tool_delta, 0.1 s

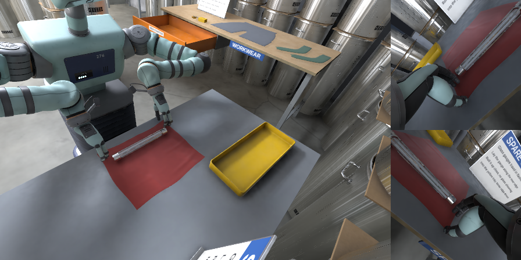R -259 529 389, 0 100 0, 70 0 -71, 34, tips 13 16 104, 18 63 105, 4 63 105. L -76 529 567, 0 100 0, -69 0 72, 33, tips 12 -16 105, 18 -62 105, 4 -62 105. Base. Camera 550, 8 70 71, 99 -12 0

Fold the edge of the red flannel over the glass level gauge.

R500500511500500500495t500502500i500499500m499500500 L499501512500500500499t500500500i500500500m500500499 B500500500
